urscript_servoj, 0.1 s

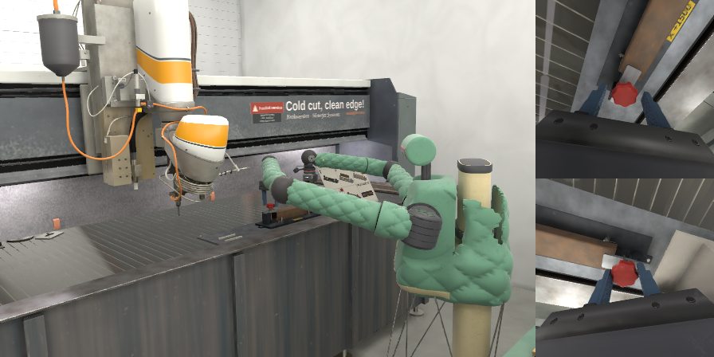R joints 120 75 -105 108 -79 101 -146, 670 -526 117, 0 0 -100, -2 -100 0, 42. L joints 104 -1 -90 68 102 -94 143, 816 -260 114, 0 0 -100, -96 28 0, 62. Torso joints 460. Base. Camera 90 1971 613, 31 -94 -15, -95 -31 -3
servoj([2.0938, 1.3024, -1.8318, 1.8764, -1.3788, 1.7565, -2.5468]) # right
rq_move(157) # right
servoj([1.8117, -0.0133, -1.5708, 1.1864, 1.7874, -1.6491, 2.4988]) # left
rq_move(112) # left
set_torso([0.460])
set_base([0.000, 0.000, 0.0000])

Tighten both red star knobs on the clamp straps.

servoj([2.0938, 1.3032, -1.8318, 1.8760, -1.3785, 1.7566, -2.5477]) # right
rq_move(180) # right
servoj([1.8030, -0.0126, -1.5745, 1.1913, 1.7810, -1.6445, 2.5016]) # left
set_base([0.000, 0.000, -0.0001])
